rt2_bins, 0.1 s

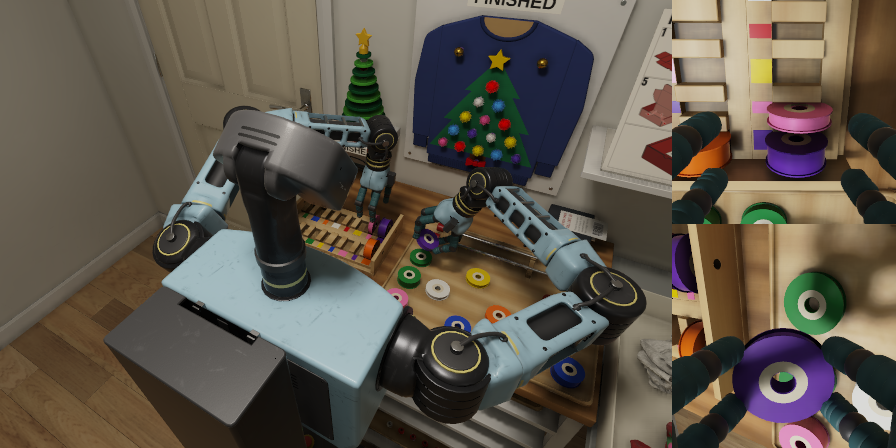R 503 -73 114, -1 46 -89, 2 -89 -46, 41, tips 19 -29 130, 19 28 131, -19 29 131, -19 -30 131. L 543 102 120, 0 7 -100, 100 3 1, 69, tips 19 43 131, 19 -42 131, -19 -42 132, -19 43 132. Base. Camera -216 -259 802, 63 40 -66, 51 -86 -4

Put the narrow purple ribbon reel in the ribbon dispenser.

0 127 135 130 135 128 128 195 128 128 128 128 128 128 128 128 128 128 128 128 123 120 131 114 127 128 87 128 128 128 128 128 128 128 128 128 128 128 128 128 128 128
